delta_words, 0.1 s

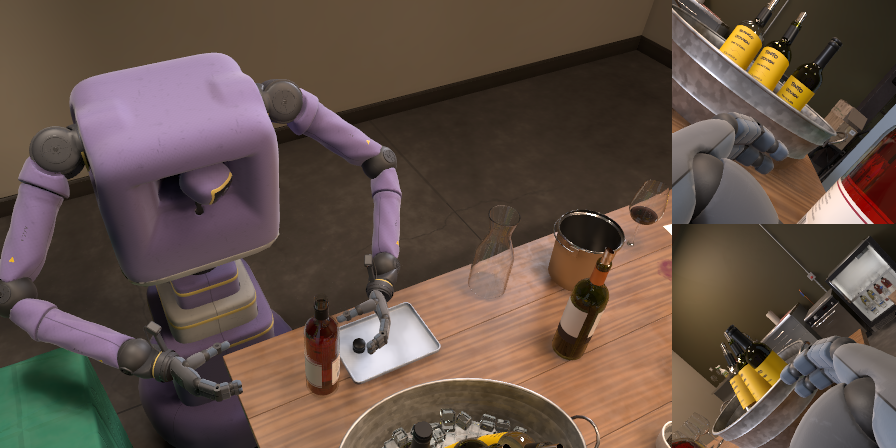R -206 1020 694, 94 1 33, 33 -2 -94, 83, tips 17 -12 104, 26 93 106, 7 93 106. L 51 1090 831, -75 17 -63, -64 2 77, 83, tips 17 11 104, 26 -92 107, 7 -92 107. Camera 1948, 0 68 74, 100 0 0

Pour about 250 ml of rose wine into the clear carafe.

R right 0t500500500i500500500m500500500 L left 1 up 3 near 2 tipnear 4 ccw 2 tipleft 6t500500500i500500500m500500500
